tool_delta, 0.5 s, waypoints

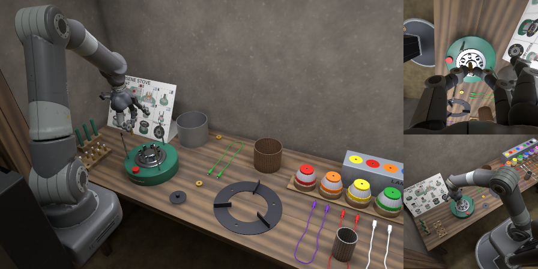R -367 727 1111, 1 100 4, 34 -4 94, 6, tips 0 -16 176, 30 94 176, 0 14 178, -30 106 171. Base. Camera 1764, -5 58 81, 100 8 0

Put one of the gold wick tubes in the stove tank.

R485501579499500487494t500508497i500500500m500488495r500500500 B500500500
